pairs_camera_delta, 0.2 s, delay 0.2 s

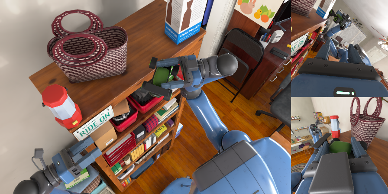R 57 -75 789, -99 15 -4, -16 -92 37, 73. L -168 158 742, 78 -55 29, 55 38 -75, 57. Camera 2627, -2 -48 -87

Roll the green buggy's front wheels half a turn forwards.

R: position x=-34 y=+60 z=-27 rotation rx=+0.1 ry=-5.8 rz=-16.2 grip=-10 | L: position x=+1 y=-1 z=+0
